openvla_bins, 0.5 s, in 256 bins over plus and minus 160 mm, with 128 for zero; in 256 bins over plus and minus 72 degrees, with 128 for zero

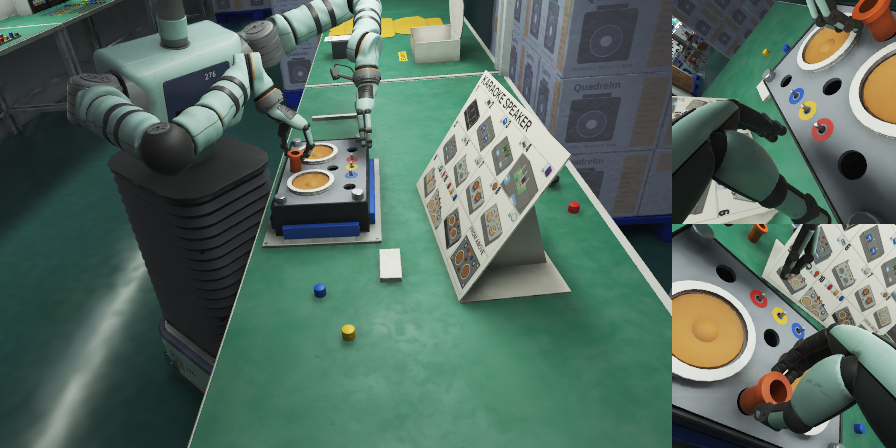R -90 -162 1158, -1 84 54, 95 17 -26, 28, tips 12 17 104, 18 57 105, 4 58 105. L 69 -210 1208, 9 84 53, 3 -53 85, 80, tips 13 8 104, 17 -84 106, 4 -87 106. Base. Camera 612, -9 -83 -54

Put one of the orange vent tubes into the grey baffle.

124 129 131 125 134 119 42 128 128 128 128 128 128 128 128 128 128 128 128 128 128 128 255 128 128 128 128 128 128 128 128 128 128 128 128
